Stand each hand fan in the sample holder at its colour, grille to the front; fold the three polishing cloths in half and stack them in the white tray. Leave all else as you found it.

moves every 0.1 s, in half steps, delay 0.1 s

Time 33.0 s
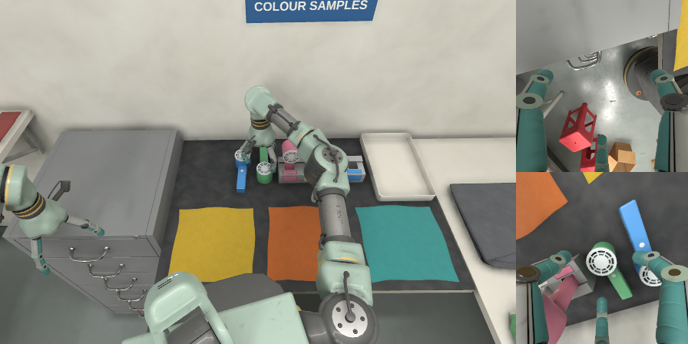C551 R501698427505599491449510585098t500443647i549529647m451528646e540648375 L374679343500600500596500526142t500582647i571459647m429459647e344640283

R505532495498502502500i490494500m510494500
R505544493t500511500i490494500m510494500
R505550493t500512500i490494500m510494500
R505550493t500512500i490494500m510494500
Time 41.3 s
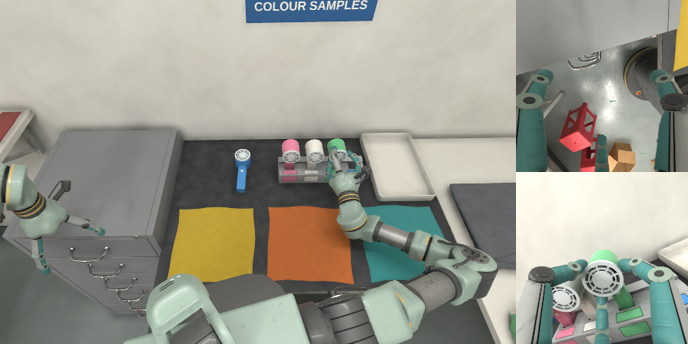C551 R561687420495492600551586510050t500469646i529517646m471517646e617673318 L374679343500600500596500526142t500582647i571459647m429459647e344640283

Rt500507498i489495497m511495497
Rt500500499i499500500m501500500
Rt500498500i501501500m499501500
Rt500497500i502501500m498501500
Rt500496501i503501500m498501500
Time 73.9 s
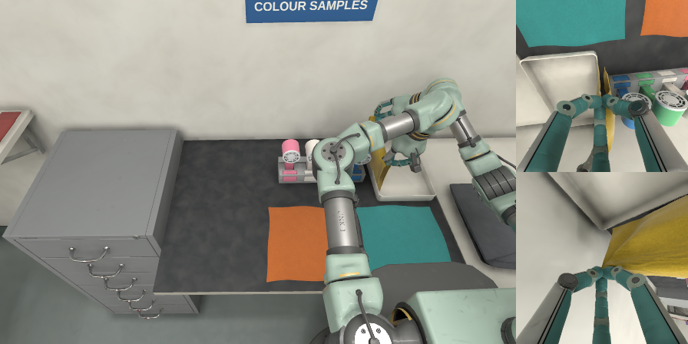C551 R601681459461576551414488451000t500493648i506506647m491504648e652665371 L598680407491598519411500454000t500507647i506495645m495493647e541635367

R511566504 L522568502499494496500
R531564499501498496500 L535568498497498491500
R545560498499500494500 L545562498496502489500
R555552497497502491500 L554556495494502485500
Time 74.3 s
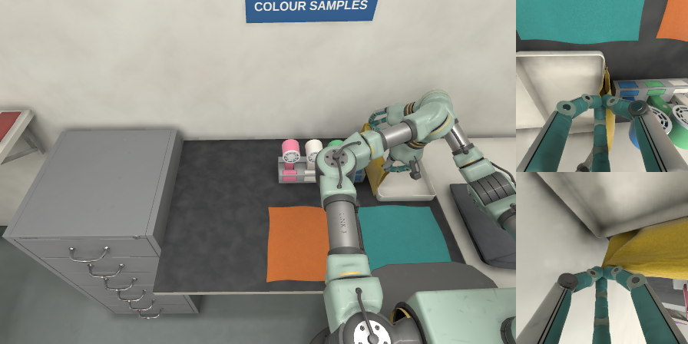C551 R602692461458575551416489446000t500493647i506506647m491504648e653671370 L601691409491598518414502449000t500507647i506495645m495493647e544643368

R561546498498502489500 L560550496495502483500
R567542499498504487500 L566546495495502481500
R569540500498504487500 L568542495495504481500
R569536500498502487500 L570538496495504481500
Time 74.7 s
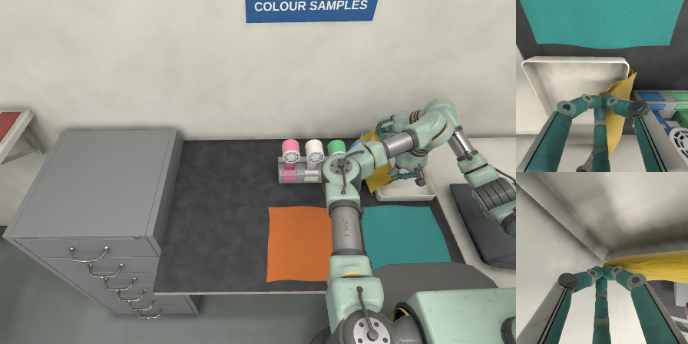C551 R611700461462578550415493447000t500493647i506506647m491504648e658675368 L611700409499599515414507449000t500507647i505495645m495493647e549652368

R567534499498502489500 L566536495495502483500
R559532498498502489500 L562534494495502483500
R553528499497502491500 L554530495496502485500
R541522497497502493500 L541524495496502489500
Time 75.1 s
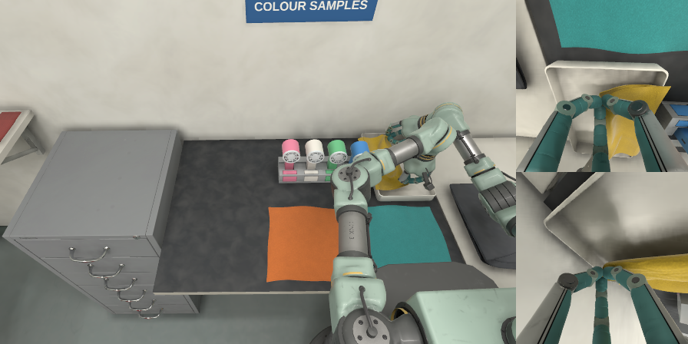C551 R623707461468581549414498448000t500493647i506506647m491504648e663677367 L622706409509599512415514450000t500508647i505495645m495493647e556658367

R531516497499502496500 L531518495497502491500
R519510497 L519512495
R509506497500500498500 L511506496
R503500496500500498500
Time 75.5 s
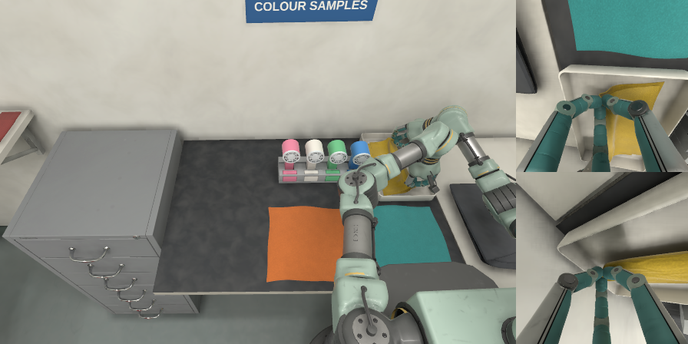C551 R629711461471582549414499449000t500493647i506506647m491504648e665678366 L628710409514598510415517450000t500508647i506495645m495493647e561662366

hold
L499498496
hold
hold
Rt500517490i480486485m522489485 Lt500485491i485510489m519514486
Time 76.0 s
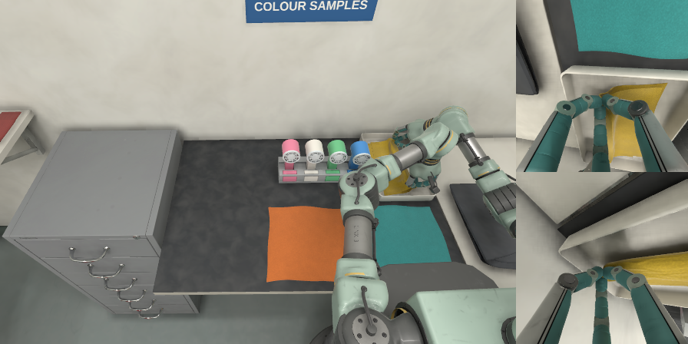C551 R630711461471583549414500449000t500493647i506506647m491504648e666678366 L629711409514598510415518450000t500508647i506495645m495493647e561662365

Rt500504495i492493493m510495492 Lt500496496i496504495m507508493
Rt500491498i507502498m496503497 Lt500509499i508497500m492499498
Rt500486499i512505499m491507499 Lt500513500i513494502m487496500
Rt500485501i514507501m490508500 Lt500513501i514493503m485494501
Rt500492501i509504501m493505501 Lt500507501i508496502m491496502
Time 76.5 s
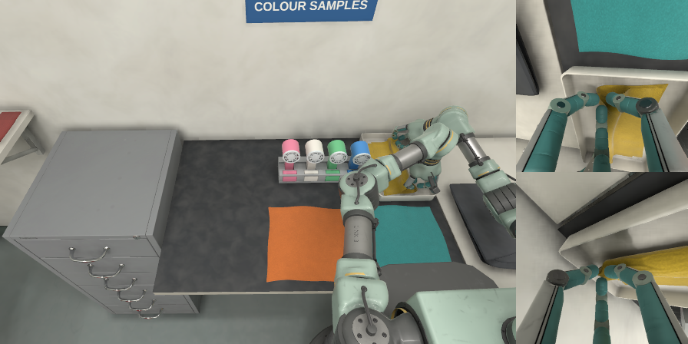C551 R630711461471583549414500449016t500483646i513508645m486508646e666678366 L629711409515598510415518450017t500518646i514492646m487492646e561662365

Rt500498501i503502501 Lt500501500i502499500m497498500
Rt500501500
Ri499500500 L498496498m501500500
L498494498
R499490496 L498490498
R499482496 L498482498
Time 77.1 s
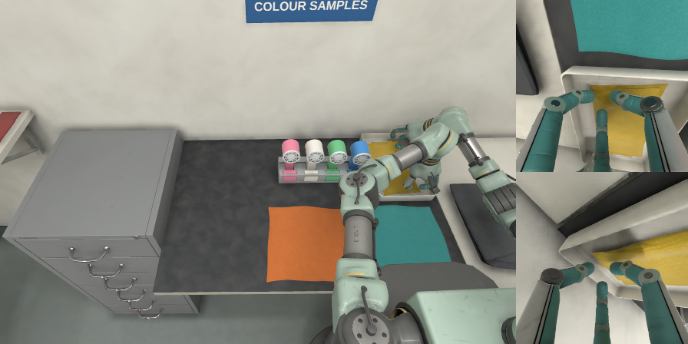C551 R630711461471583549414500449027t500479647i518511646m482511646e665678366 L629711409515598510415518450026t500521647i518490646m482489646e561662365

R499468496 L496470497
R499454496 L497454495
R495444491498504500500 L487444492500504500500
R493440485496512499500 L472442487500512500500
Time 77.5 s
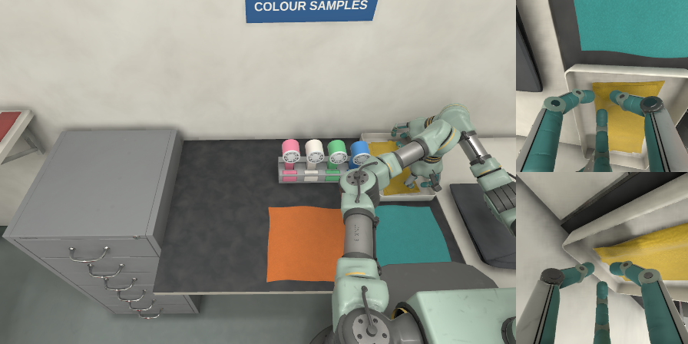C551 R630708461471583549414500449027t500479647i518511646m482511646e666676367 L629707409515598510415518450026t500521647i518490646m482489647e561660366

R487446471492522497500 L447448477500522502500
R478454460489532496500 L425458467500532502500
R473470447485542495500 L398472458499542504500
R467486433481552495500e467508502 L377486450499552506500
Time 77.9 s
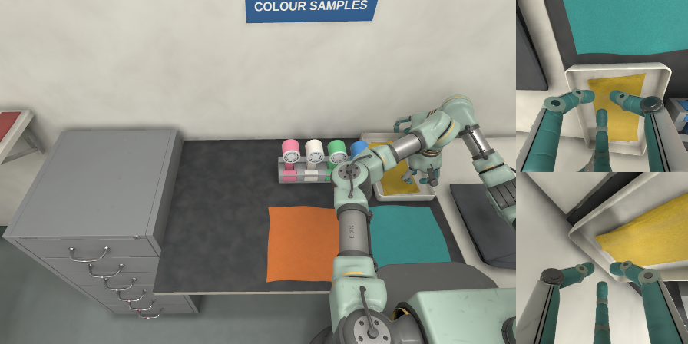C551 R628699458477585548409499458027t500479647i518511646m482511646e666673368 L623699406515599509411517459026t500521647i518490646m482489647e553655368

R465498421476560496500e459514501 L359500447499560506500
R460506412474564498500 L351508446499564508500
R460506404474568500500 L346510449499568508500e356506475
R455508397474570500500e469498503 L346512453499570508500
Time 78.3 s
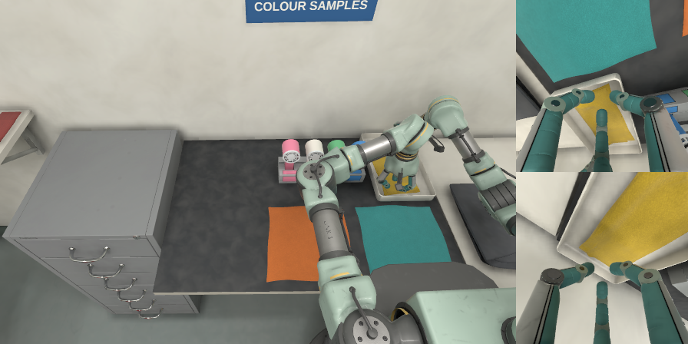C551 R624698449491590544401498483027t500479647i518511646m481511646e661675368 L605698400514599505402515484026t500521647i518490646m482489647e530654367

R452506388473572504500e496468510 L345512457501572508500
R448508379472572507500e524434516 L346512464501572508500
R447510371472574511500e533416518 L347510468503574509500
R444512363469576513500e524420514 L351510472503574509500
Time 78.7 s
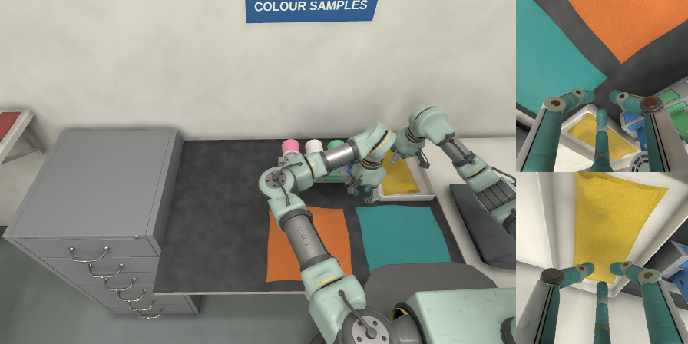C551 R615700430505595529404497526027t500479647i518511646m481511646e659672369 L576700392511599500404510528026t500521647i518490646m482489647e507654361

R441514358471576515500e512436510 L356512475503574507500
R435512357473574518500e503454507 L364512479505572507500
R427512358477568518500e493470505 L370512478505566505500
R418512362481560517500e481478505 L377510473505560505500
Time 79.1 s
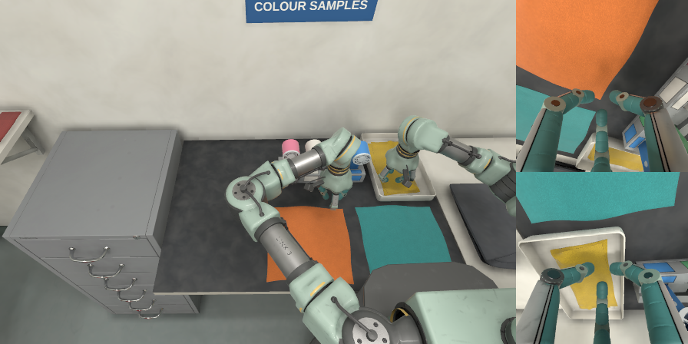C551 R605703407507599513423497563027t500479647i518511646m481511646e663661371 L552703388506600498423506564026t500521647i518490646m482489647e489650351

R409512367483550515500e461490505 L378510463503550505500
R400512373487540514500e440496506 L381512449503538505500
R394512383490528510500e426504504 L381512437502528502500
R389512392495518507500e406500502 L383514427502518502500
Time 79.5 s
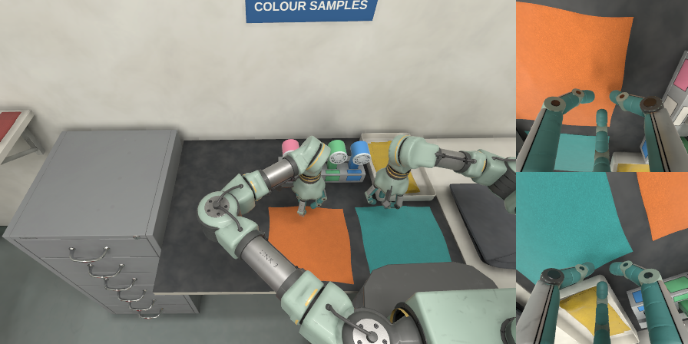C551 R591705386500600503445498584027t500479647i518511646m481511646e659658372 L531705383504600499446503584026t500521647i518490646m482489647e474648339

R395510405e405504498 L393512425
R406510421 L407510429
R427506439 L427506443
R449506457 L449504457
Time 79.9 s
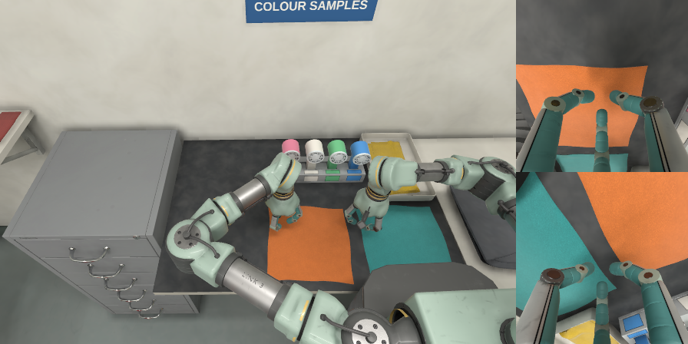C551 R573707370498600501452498588027t500479647i518511646m481511646e644657372 L513707371503600500453502588026t500521647i518490646m482489647e462649321

R470502473 L470502473
R486500485 L486500485
hold
hold
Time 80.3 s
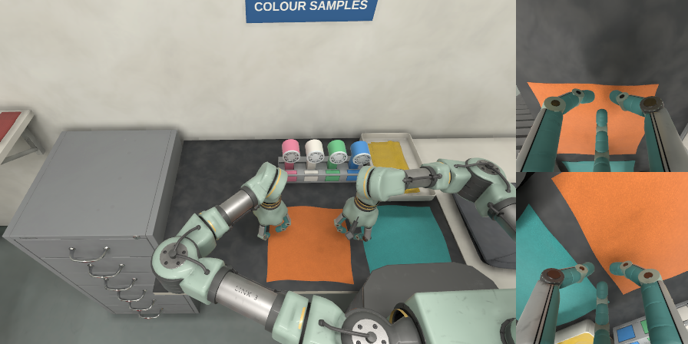C551 R566708364498600501452498588027t500479647i518511646m481511646e637657371 L506708366503600500453502588026t500521647i518490646m482489647e458649313

hold
hold
hold
L502496498
L504494499
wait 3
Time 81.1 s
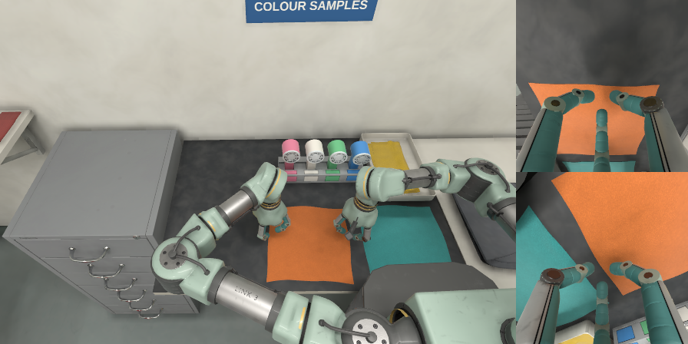C551 R566708364498600500452498588027t500479647i518511646m481511646e636657371 L506708366503600500453502588026t500521647i518490646m482489647e458649313

hold
R502508498500502500500t500491500i508504500m492504500 L502508498t500509500i508495500m492496500
R503520496t500488500i510506500m490506500 L502520498t500512500i510494500m489494500
R503536496 L503534496500502500500
R505544497i505503500e499548494 L505542497m495497500
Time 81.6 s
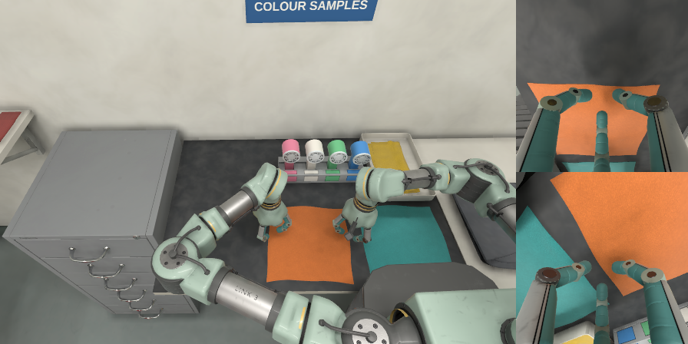C551 R566709364498600500453499588040t500471647i524514646m476514646e636658371 L506709366503600500453502588039t500528647i524486646m477487647e458649313

R505544497 L505542497
R504536499 L504536499
R502524498 L502524498
R500516498 L502516498
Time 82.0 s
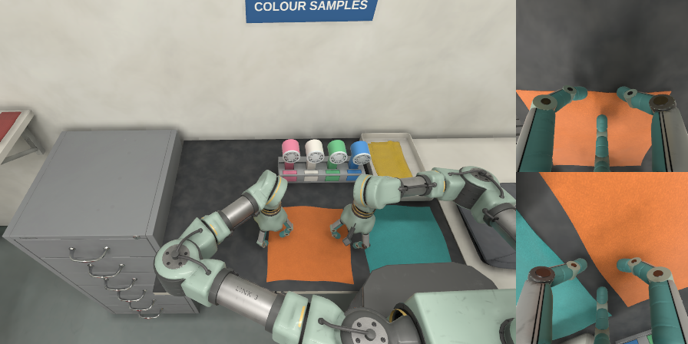C551 R566717364498600500453499588050t500467647i528517646m472517646e637665370 L506716366503600499453502588049t500533647i528484646m472484647e458652313

hold
hold
hold
R498502498t500504500i496498500m503498500 L504500499t500495500i497502500m504502500
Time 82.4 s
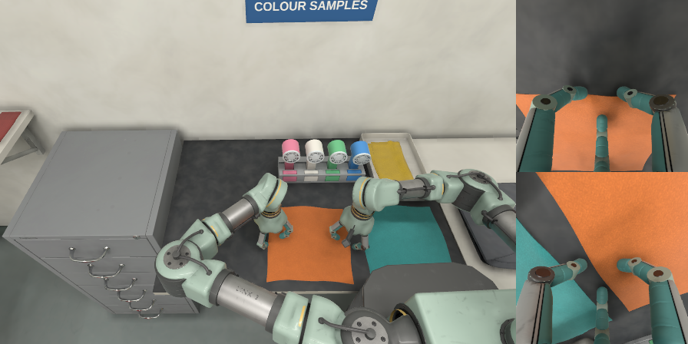C551 R566718364498600500453499588050t500467646i528517646m471517646e637666370 L506719366503600500453502588050t500533646i528484646m472484647e458653313

R496502497 L507502497
R492502499500500502500t500505500i496497500 L511502498500500500500m504502500
R490502498t500505500i496497500m504498500 L513502496t500495500i496502500m504503500
R490502500t500505500i496497500m504498500 L513502496t500495500m504503500
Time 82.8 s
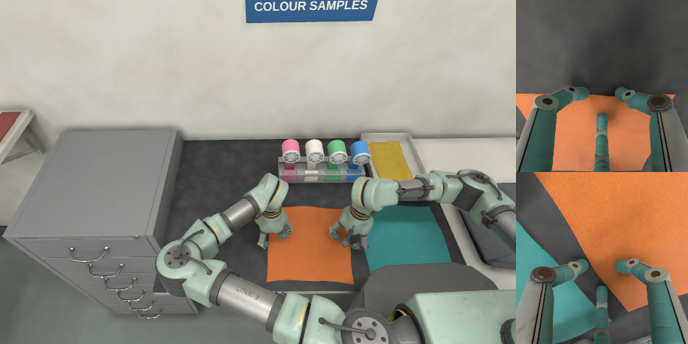C551 R565718364498600500453499588044t500469647i525515647m474515646e636666370 L507719366503600500453501588043t500530647i526486646m475486647e458653313

R490502498t500505500i496497500m504498500 L513502496t500495500m504502500
R490502500t500505500i496497500m504498500 L513502496t500494500i496501501m504502500
R490502500t500506500i496497500m504498500 L513502496t500494500i496502501m504502500
R490502500t500506500i496498500m504498500 L515502496t500494499i496502500m504503500
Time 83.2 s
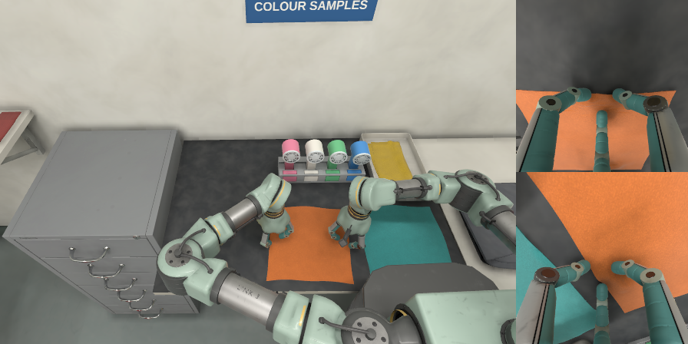C551 R564718364498600499453499588035t500472647i520511647m478513646e635666369 L508718366502600501453501588034t500525647i523488647m480489647e459653314

R492502501t500506499i496498500m504498500 L514502498t500494500i494501500m504503500
R492502501t500507499i496498500m504498500 L514502498t500494500m504503500
R492502501i496498500m504498500 L513502498t500495500i493500500m505502500
R490502500t500506500i496498500m504497500 L513502498t500494500i493501500m505502500
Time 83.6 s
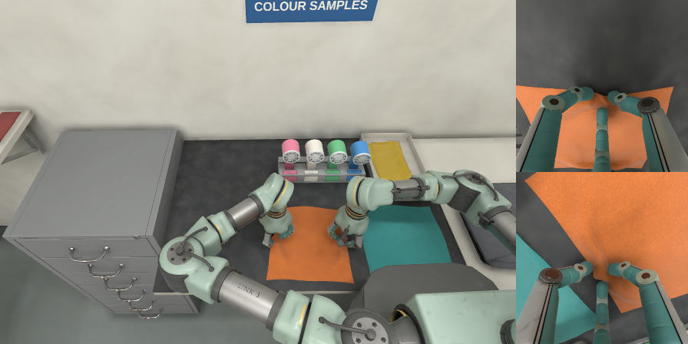C551 R562718364498600499453499588025t500478647i516509647m483510646e633666369 L510718365502600500453501588023t500518647i522490647m485492647e459653316

R490502500t500505500i496498500m504497500 L513502498t500494500i494501500m505502500
Rt500505500i496498500m504498500 Lt500494500i493501500m505503500
Rt500506500i496498500m505498500 Lt500494500i493501500m505503500
R500500500t500506500i496498500m505498500 L504502499t500494500m505503500
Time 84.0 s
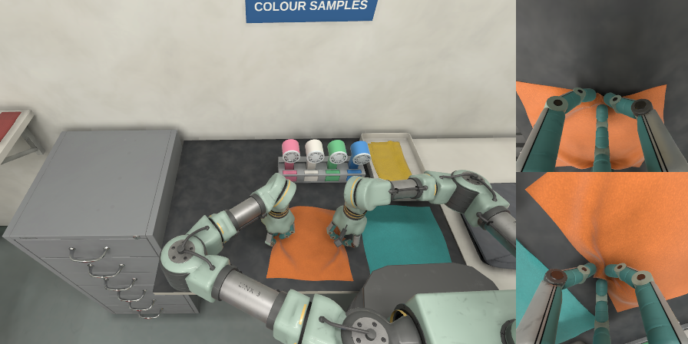C551 R561718364497600500453499588015t500482647i511506647m486507647e632666369 L511718365503600500453501588012t500511647i519492647m490494647e460654317

Rt500507499i495497500m505498500 Lt500494499i492501499m506503499
Rt500508499i495497500m505497500 L502502498t500493499i493502499m502501499
Rt500507499i494497499m505497499 Li494503499
Rt500506499i499500499m506497499 Lt500498499i494503499
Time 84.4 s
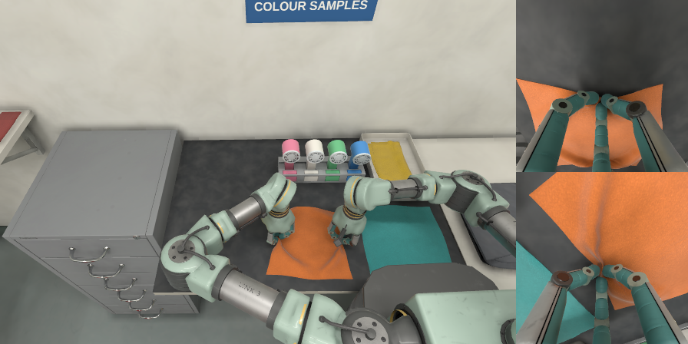C551 R560718364497600500453499588006t500488647i508504648m490505648e632666369 L512718366503600500453501588005t500507648i512493648m492494648e460654317

Rt500502499m507497499 Li494503499
Rm507497499 Li493504499
Rt500506497i493496497m507497496 Lt500496498i496502498m502503498
Rt500513493i484492491m514492490 Lt500489495i488506493m510507494
R503498496t500519490i477488485m521488484 L500498498t500482490i481510487m518511488
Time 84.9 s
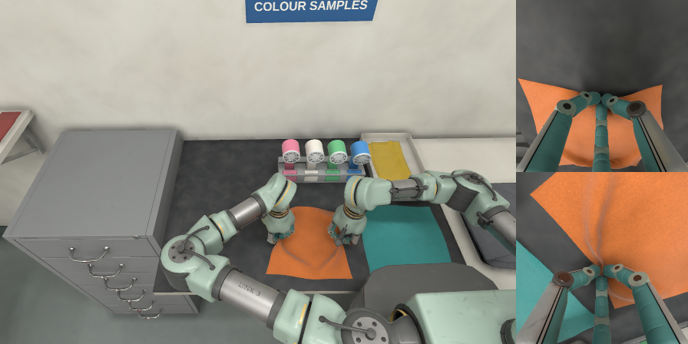C551 R561718364497600500453498588004t500489648i509504647m493504648e632666369 L512718365503600500453501588003t500508648i510495648m492495647e460654317

R507486497t500520489i476487483m523487482 L496486497t500479488i476513483m522514484
R513468498e507480505 L492468497t500480488
R519446497e511464508 L486446498
R521436497 L484436499
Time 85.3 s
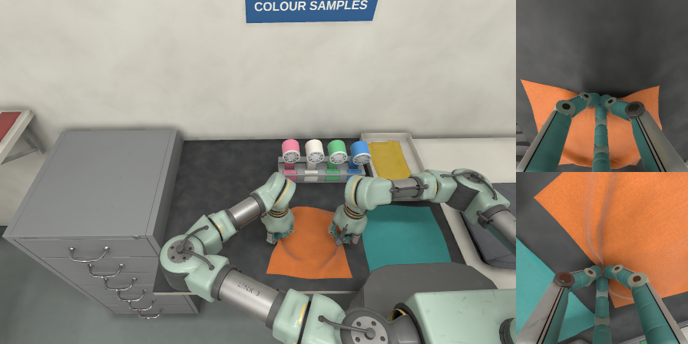C551 R561717364497600500453499588002t500491647i508505647m493504647e632665369 L511717365503600500453502588000t500505647i509494647m496496646e459653316

R521440497 L484440499
R517456497 L486454498
hold
hold
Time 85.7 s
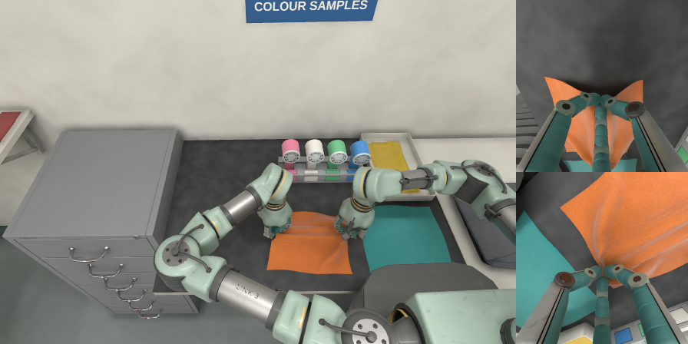C551 R563708364496600500453498588002t500491647i509506648m493505647e635657371 L509708365503600500453502588000t500505647i509494647m495496646e459649314

hold
Rm522486483
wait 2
R506490501 L498488500
R504480501 L498478500
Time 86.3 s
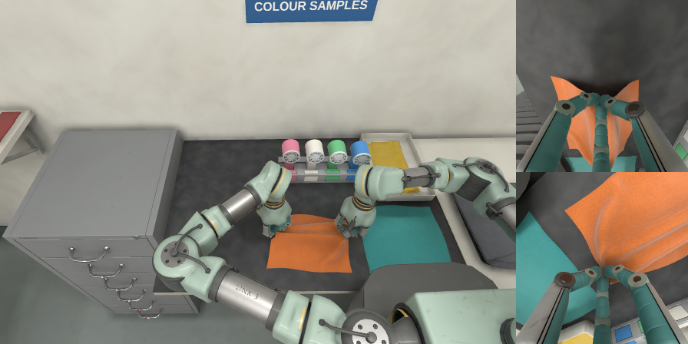C551 R564706364496600500453498588002t500492646i509506648m494505647e635656371 L508707365504600500454502589000t500505647i509494647m495496646e458649314

R502460500 L500458500
R500442498 L504440499
R500420500e490436500 L506418499e505480509
R502404502500500498500e490426496 L513404498502498502500e508456514
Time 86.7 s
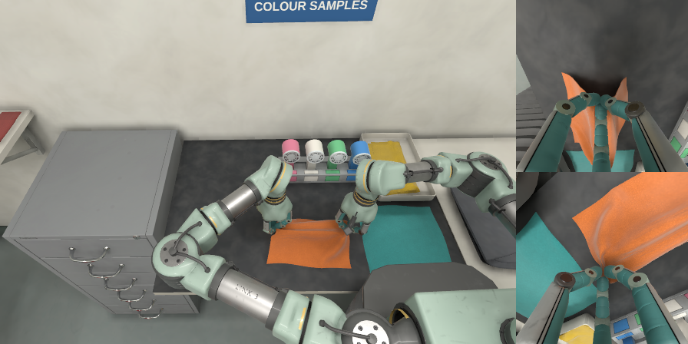C551 R563700364497600500453498588002t500492646i509506648m494505647e635652371 L509700365504600500453502588000t500505647i509494647m495496646e459647314

R513400508501494496500i476485482e499422496 L523400496500494500500
R526402517503488494500e509422495 L539402495500488500500
R548416528507478493500e529432497 L560416492500478498500
R568430542510470490500e543448499 L579430491502470498500
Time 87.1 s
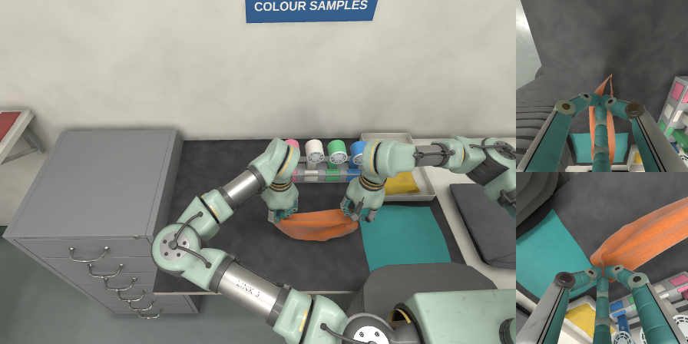C551 R565685366499600501450498586002t500492646i508506648m494505647e635639371 L513685365504600500450501586000t500505647i509494647m496496646e460640317

R586448557512462488500e560468502 L599448491503460496500
R598460569515456486500e564488505 L615460491505454497500
R602470580519450485500e570494504 L626470497505448495500
R601474588521446485500e573500502 L632476502505446495500
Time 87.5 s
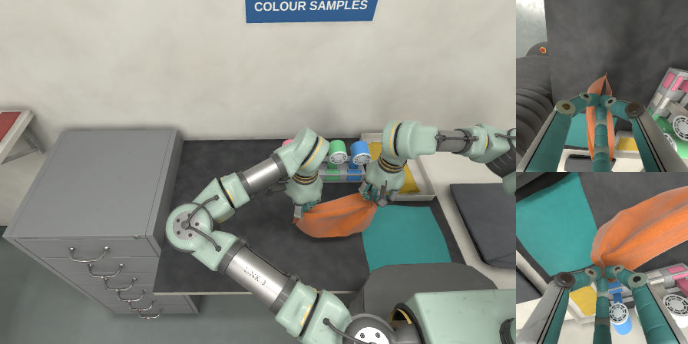C551 R579676375504600508432496574002t500492646i508506648m494505647e644632371 L528677364505600504432501573000t500505647i509494647m496496646e466635326

R593478597523444486500e573504500 L632480508505444495500
R586480604524442488500e571518500 L631482514507442495500
R576482610526442490500e565536501 L630484524507440495500
R568486615528440493500e552556503 L628486534507438495500
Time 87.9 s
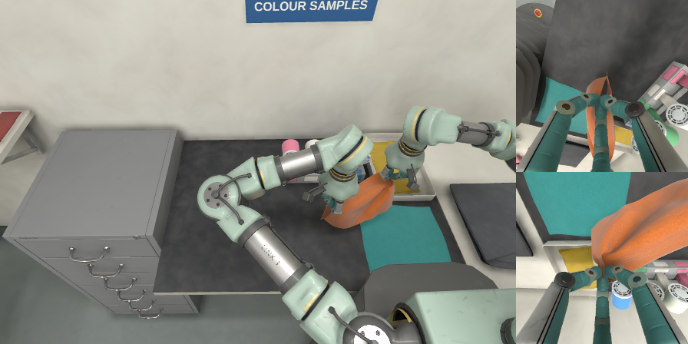C551 R594673392506597522413494548002t500492646i508506648m494505647e656632371 L550674366505599509413500549000t500505647i509494647m495496646e480634342

R554488621530438493500e538582504 L624490546507438497500
R544494625529438495500 L618494555509438497500
R533498629529438499500e504614503 L613498566508438499500
R526502632528440501500e486618500 L607500575510438500500
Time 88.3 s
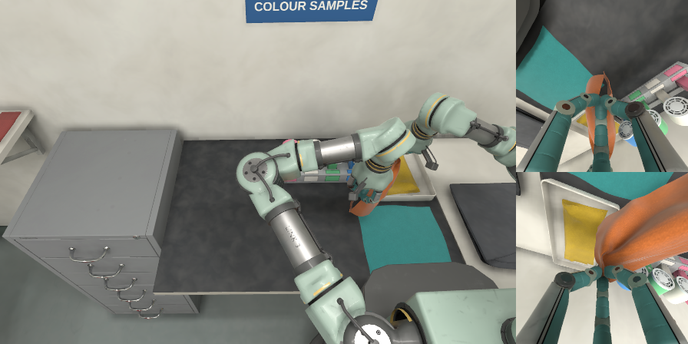C551 R602672413498593538401492514002t500492646i508506648m494505647e664643371 L569672374503599514401500516000t500505647i509494647m495496646e499633356

R516506635528442503500e468608497 L599504584508440499500
R505510635528442505500 L590506592510442500500
R496514633527444507500 L580510599508442499500
R486516629527446509500 L572514604510444502500
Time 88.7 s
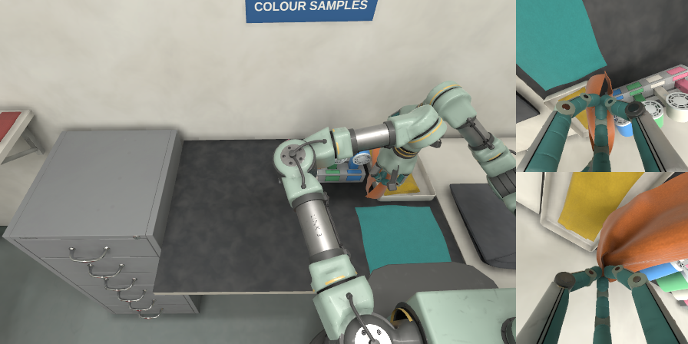C551 R604673435482586547402490481002t500492646i508506648m494505647e661660371 L586673388497598518402500482000t500505647i509493647m495496646e518631364

R482524617525452510500e449520499 L560524598508450501500
R481534600523458510500 L548532587508460501500
R485546575517468507500 L535546569506470501500
R489556553513476506500 L526556551504478499500
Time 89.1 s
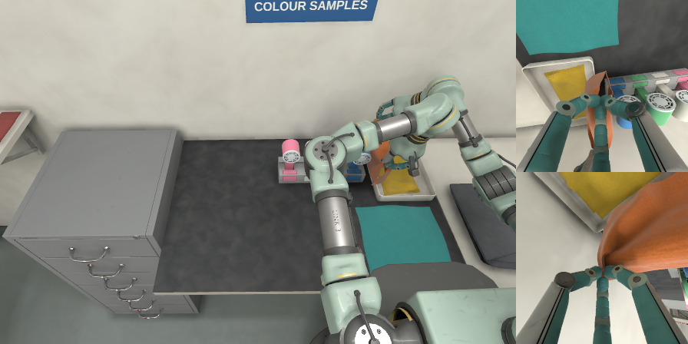C551 R602678454465579550412489454002t500492646i508506648m494505647e653664371 L596678404491598520410500456000t500505647i508493647m497495645e535632367

R501564531508486501500 L523566530
R514568515 L524570514501494496500
R530566503503498496500 L530570503499500492500
R543560499501502494500 L539566499498500489500
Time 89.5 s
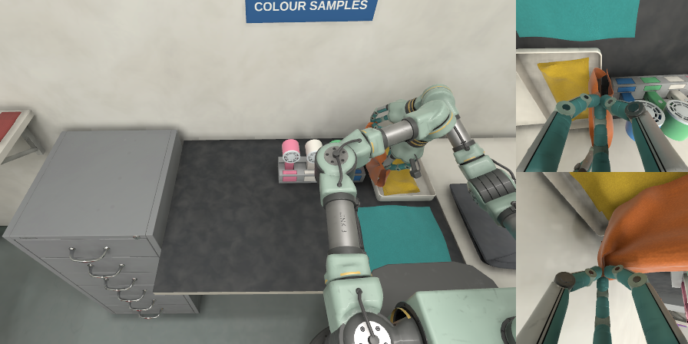C551 R602688460460577550416490447002t500492646i508506648m494505647e651667371 L600688409490597520414501449000t500505647i508493647m497495645e543639368

R553554497499502492500 L551558499496502487500
R562548496497502491500 L559552498496502485500
R567542497498502489500 L565546499495502483500
R571540498496502489500 L567542497495502481500
